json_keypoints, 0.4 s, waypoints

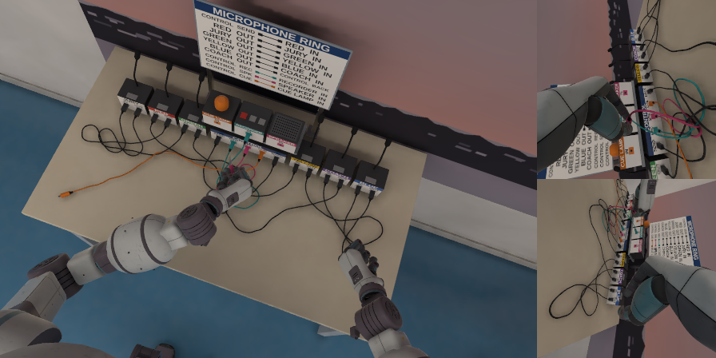R 561 -441 215, 62 -35 -70, 49 87 0, 11, tips 21 35 153, 23 80 155, 9 54 92. L 669 1 171, 72 41 -57, -55 83 -10, 0, tips 19 -46 153, 24 -72 155, 9 -56 78. Base. Camera 218 -181 1477, 34 5 -94, 34 -94 7
{"right": {"points": [486.3, -399.4, 298.9, 553.0, -454.9, 214.5, 568.3, -427.8, 214.5], "thumb": [21.4, 35.4, 152.9], "index": [23.5, 80.2, 154.8], "middle": [8.6, 53.9, 92.4]}, "left": {"points": [583.2, -47.6, 239.0, 663.6, 9.6, 169.9, 674.6, -7.0, 171.8], "thumb": [19.1, -45.6, 152.9], "index": [24.4, -72.4, 155.4], "middle": [9.1, -55.9, 78.3]}, "base": [0.0, 0.0, 0.000]}

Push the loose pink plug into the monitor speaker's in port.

{"right": {"points": [486.6, -399.1, 298.8, 553.3, -454.5, 214.4, 568.5, -427.6, 214.4], "thumb": [20.8, 35.8, 152.9], "index": [23.4, 80.1, 154.8], "middle": [8.5, 54.2, 92.2]}, "left": {"points": [610.4, -89.2, 237.2, 706.9, -71.0, 167.6, 710.0, -90.7, 169.5], "thumb": [22.3, -62.7, 147.5], "index": [27.3, -53.8, 148.5], "middle": [9.1, -55.9, 78.2]}}
